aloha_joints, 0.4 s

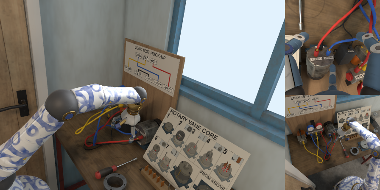R joints 43 35 41 78 -1 67 -75, 598 -61 955, 16 35 -92, 37 85 39, 116, tips 0 -66 147, 57 33 147, -57 33 147. Torso joints 419. Base. Camera -36 -638 1536, 72 56 -41, 65 -75 10
[0.745, 0.619, 0.720, 1.360, -0.015, 1.174, -1.303, 0.82, 0.000, -0.066, 0.147, 0.057, 0.033, 0.147, -0.057, 0.033, 0.147, 0.419, 0.000, 0.000, 0.000]

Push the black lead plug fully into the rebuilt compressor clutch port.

[1.004, 0.722, 0.907, 1.460, 0.163, 1.004, -1.724, 0.82, 0.000, -0.066, 0.147, 0.057, 0.033, 0.147, -0.057, 0.033, 0.147, 0.419, 0.000, 0.000, 0.000]
